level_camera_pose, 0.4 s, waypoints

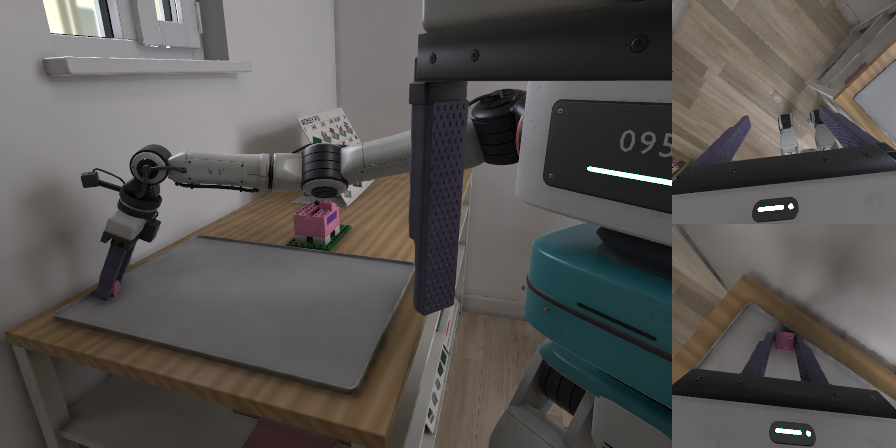R -445 365 707, -47 88 -4, -10 0 100, 42. L 88 123 159, 0 100 0, -48 0 88, 128. Base. Camera 386, -1 34 94, 100 3 0
R389591427453588496490500600042 L522531290500600500452500588128 B500500500

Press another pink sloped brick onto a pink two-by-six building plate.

R389591427453588496490500600021
